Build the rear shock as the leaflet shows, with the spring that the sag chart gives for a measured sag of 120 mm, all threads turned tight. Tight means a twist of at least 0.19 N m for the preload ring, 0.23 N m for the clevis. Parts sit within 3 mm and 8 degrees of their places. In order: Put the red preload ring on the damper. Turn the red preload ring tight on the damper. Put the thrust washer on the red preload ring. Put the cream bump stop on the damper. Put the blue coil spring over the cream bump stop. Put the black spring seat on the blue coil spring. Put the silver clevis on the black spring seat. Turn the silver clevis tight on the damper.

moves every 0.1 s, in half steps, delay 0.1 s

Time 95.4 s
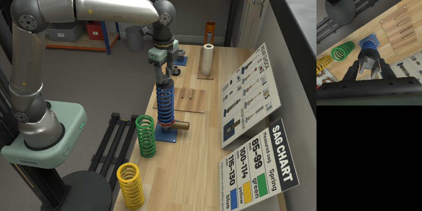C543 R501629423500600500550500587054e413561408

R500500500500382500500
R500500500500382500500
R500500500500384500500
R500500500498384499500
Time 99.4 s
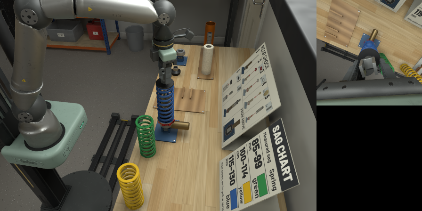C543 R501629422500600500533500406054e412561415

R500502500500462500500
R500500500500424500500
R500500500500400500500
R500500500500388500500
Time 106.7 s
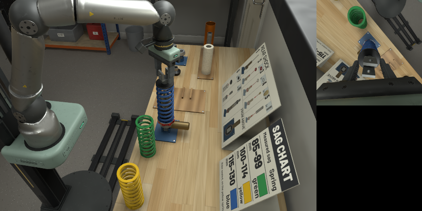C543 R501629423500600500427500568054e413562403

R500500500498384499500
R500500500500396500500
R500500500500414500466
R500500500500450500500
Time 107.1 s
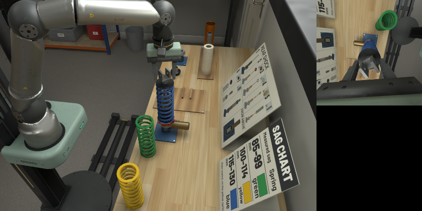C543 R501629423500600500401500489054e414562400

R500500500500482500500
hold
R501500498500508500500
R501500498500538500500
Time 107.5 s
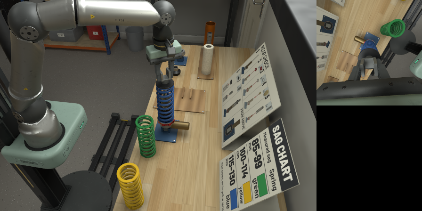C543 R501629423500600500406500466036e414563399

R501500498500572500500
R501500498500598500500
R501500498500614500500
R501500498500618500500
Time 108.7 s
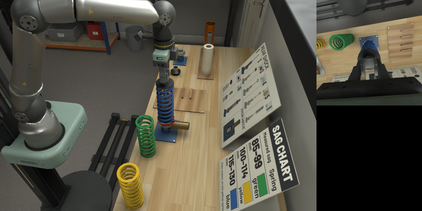C543 R501630423500600500536500593036e412561408

R500500500500618500500
R500500500501618498500
R501500498501616498500
R501500498501616498500
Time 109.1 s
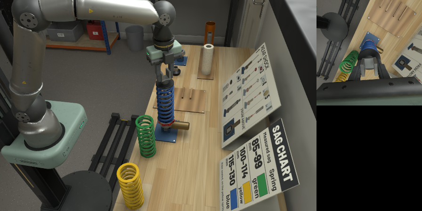C543 R501630423500600500595500530036e412561411

R501500498501618498500
R501500498501618498500
R501500498501614498500
R501500498501604498500
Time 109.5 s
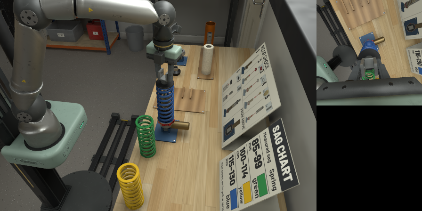C543 R501630423500600500583500444036e412561413

R501500498501588498518
R501500498501552498500
hold
R499500502500502500500
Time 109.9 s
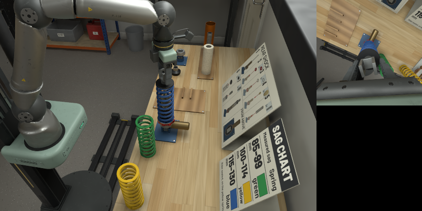C543 R501630422500600500534500406054e411561415

hold
hold
hold
R500500500500464500500
R500500500500428500500
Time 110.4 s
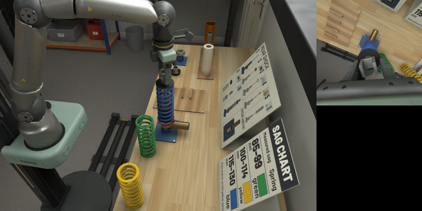C543 R501630423500600500533500406054e411561415

R500500500500408500500
R500500500500396500500
R500500500500392500500
R500500500500392500500
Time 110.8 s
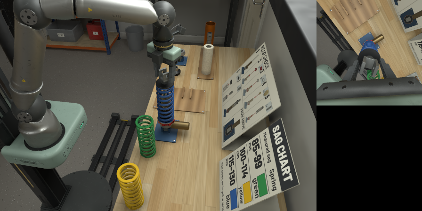C543 R501630423500600500584500446054e412561413

R500500500500390500500
R500500500500390500500
R500500500500392500500
R500500500500392500500e501502482
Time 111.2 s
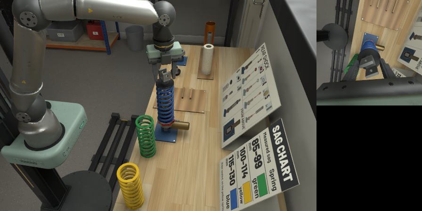C543 R501630423500600500596500527054e412561411

R500500500500392500500
R500500500500390500500
R501500503500390500500
R500500500500394500500
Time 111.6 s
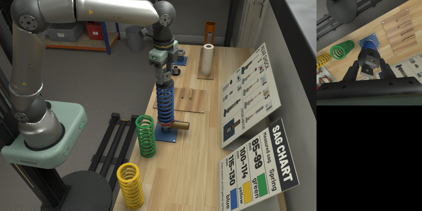C543 R501630423500600500545500589054e412561408

R501500498500404500500
R500500500500418500466
R500502500500452500500
R501500498498484499500
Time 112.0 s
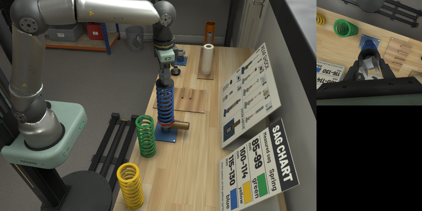C543 R501630423499600500473500596042e413561406

R500500500
R500500500500506500500
R500500500500536500500
R501500498500570500500
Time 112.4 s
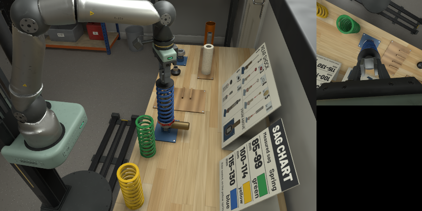C543 R501630423500600500468500595036e413561405

R500500500500592500500
R500500500500604500500
R500500500500608500500
R500500500500606500500
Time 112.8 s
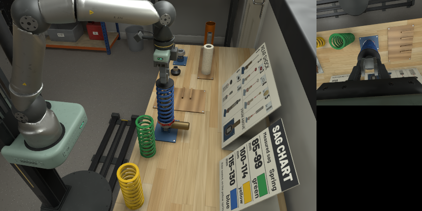C543 R501630423500600500532500595036e413561408

R500500500500596500500
R500500500500588500500
R500500500500580500500
R500500500500574500500
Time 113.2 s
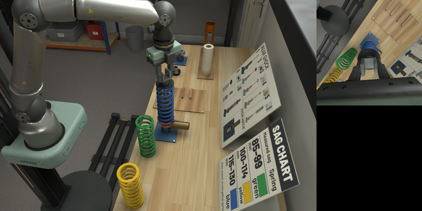C543 R501630423500600500588500548036e412561410

R500500500500566500500
R500500500500558500500
R500500500500550500500
R500500500500542500500
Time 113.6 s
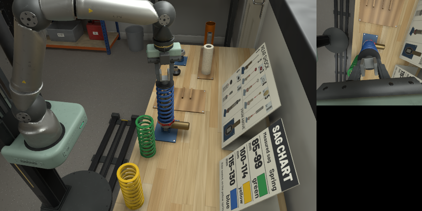C543 R501630423500600500600500501036e412561412

R500500500500528500500
R501500498
hold
hold
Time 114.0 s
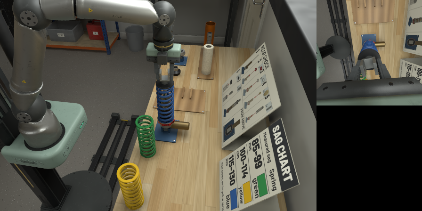C543 R501630423500600500599500484039e412561412

R501500498500506500526
hold
hold
hold
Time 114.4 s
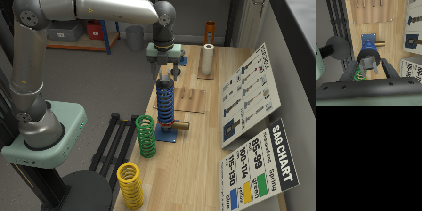C543 R501630422500600500598500482064e412561412

hold
hold
R500484500
R500466500
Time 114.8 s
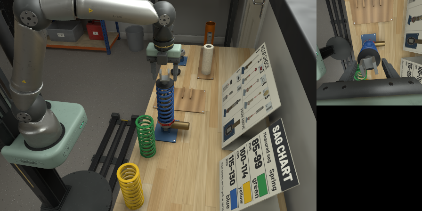C543 R501629423500600500598500481064e412561412

R497444501499500497500
R491430499500500496504
R478430498502500489500
R467442496501500482509
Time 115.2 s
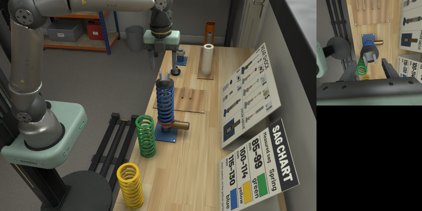C543 R500616422503600500598497481069e409560412

R449454495501500475500
R440464494502500469505
R438468495504500467500
R442472495501500471500
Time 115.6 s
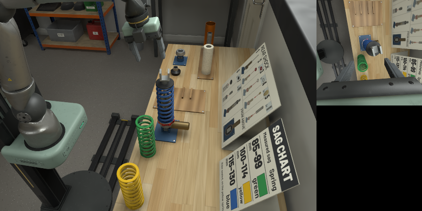C543 R488607421523597502596477481078e388554411

R458482496501500479500
R475488499501500487500
R491496499
hold
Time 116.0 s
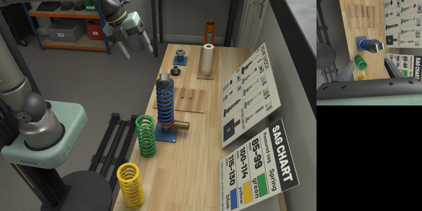C543 R480603421538593503591464481078e369553411

hold
R507504500505498503500
R513510498511494504497
R523520497520492510500
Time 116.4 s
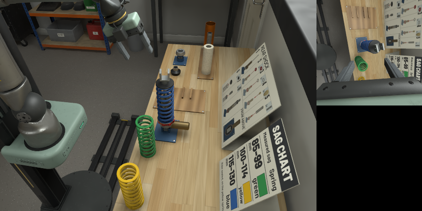C543 R481604421536593506592465481077e369553411

R530526497526490511497
R535530496529488513500
R534528495529486513497
R535526496529486513500
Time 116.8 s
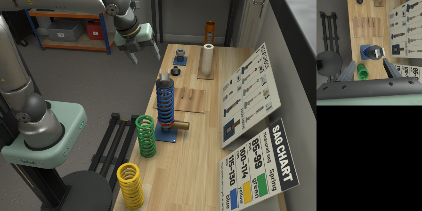C543 R488609420526593527596478483069e380553410

R535526496529486513496
R534528495531488514500
R533526496531488514497
R533526496528488512500
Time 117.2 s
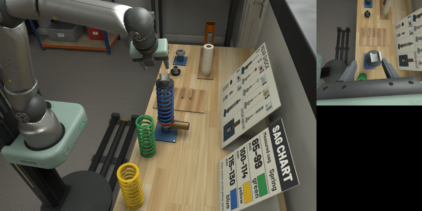C543 R495615419513586550599491490062e397556407

R528528500524490510497
R519532511518492509500
R513536522510496506500
R507536527
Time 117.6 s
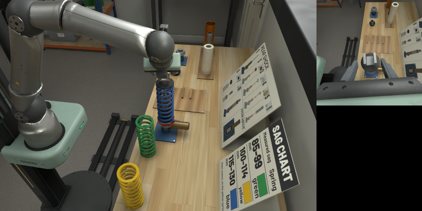C543 R501622420502577564600500496059e412561404

R501534529500500500497
R500526523
R499516513
R500508504
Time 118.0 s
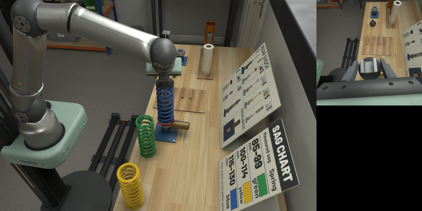C543 R501628426502577564600500497056e414562405

hold
R500500500
hold
R500500500500500500464
hold
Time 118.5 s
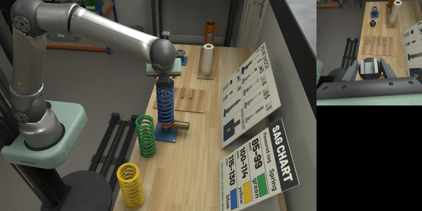C543 R501629426502577564600500496056e414562405

hold
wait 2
R500500500500504500500
R501500498500510500500
R503500499500516500500
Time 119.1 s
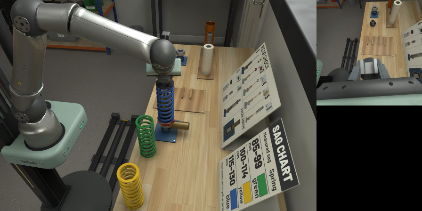C543 R501629426502577564600500496036e414562405

R503500499500520500500
R503500499501522498500
R503500499501524498500
R504500498501522498500
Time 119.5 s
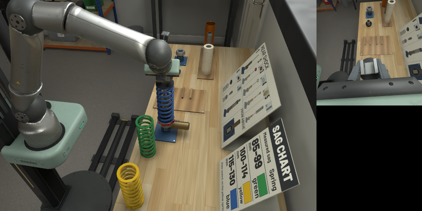C543 R501629426508577564599501486037e411560405

R503498499501518498500
hold
hold
hold
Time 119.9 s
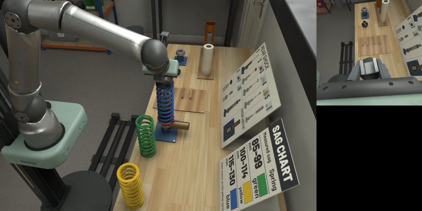C543 R502629426513576563598500479038e409559406

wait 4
R500496500500502500522
R500492500500500500523
R498486492
R496476484500502500503
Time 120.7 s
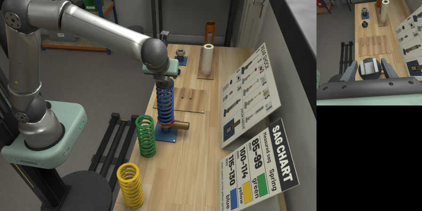C543 R502628426513577563598500480061e408559406

R490458473
R486444466497500498505
R475442464491500495500
R464446471485502491505
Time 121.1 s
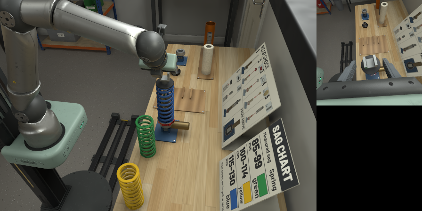C543 R500619421514577562598499479069e405558405

R450452482478504487500
R440456487474504485504
R440460487472504485500
R448464490473502486500
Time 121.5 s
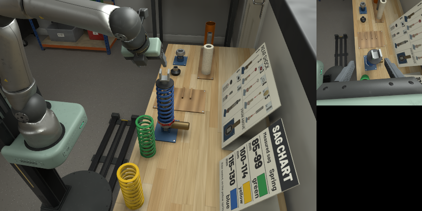C543 R489609416523584549597487478078e388554407

R462474493483502490500
R477484495490502494500
R490494497
hold
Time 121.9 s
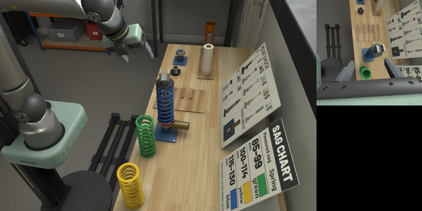C543 R480603414531588536594475478078e373553409

hold
R500500500
hold
R500500500498500499500
hold
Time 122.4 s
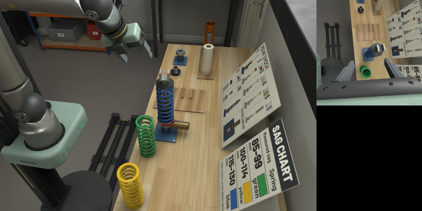C543 R480602414531588536595475479078e373553409

hold
hold
hold
hold
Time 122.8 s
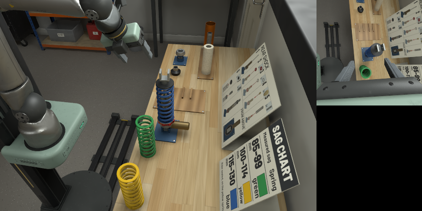C543 R480602414531588535594475479078e373553409

hold
hold
hold
hold
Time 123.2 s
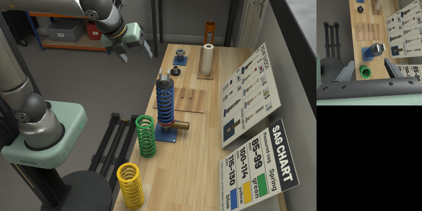C543 R480602414531588535594475479078e373553409

hold
hold
hold
hold
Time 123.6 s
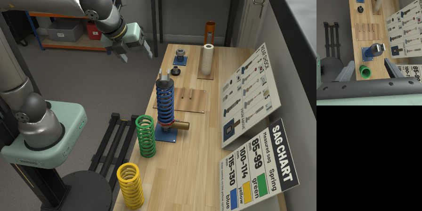C543 R480602414531588535594475479078e373553409

done
